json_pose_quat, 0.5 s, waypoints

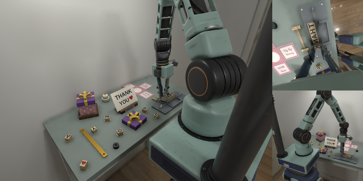R 348 -229 877, -11 0 -99, -99 1 11, 23. Base. Camera -98 383 1358, 63 -58 -51, -69 -73 -3
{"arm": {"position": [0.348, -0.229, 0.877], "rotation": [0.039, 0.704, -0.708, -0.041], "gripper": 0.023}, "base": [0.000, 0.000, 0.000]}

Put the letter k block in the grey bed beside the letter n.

{"arm": {"position": [0.351, -0.229, 0.866], "rotation": [0.034, 0.704, -0.709, -0.036], "gripper": 0.000}}
